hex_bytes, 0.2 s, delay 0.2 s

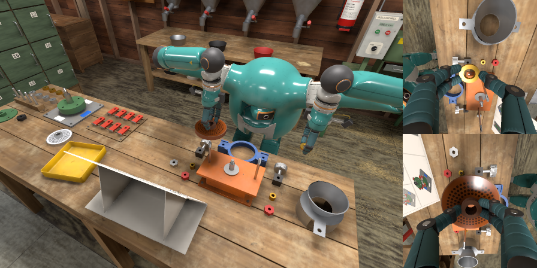R 30 477 613, -1 100 0, 44 0 90, 29, tips 0 -22 145, 12 23 147, -12 24 147. L 343 482 496, 0 100 0, -45 0 -89, 30, tips 0 25 145, 12 -23 147, -12 -22 146. Base. Camera 726, 0 66 76, 100 1 0

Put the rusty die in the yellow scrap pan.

9A188981C800800800E39800800800800800800800800800800800800800800800E09800800800800800800800800800800800800
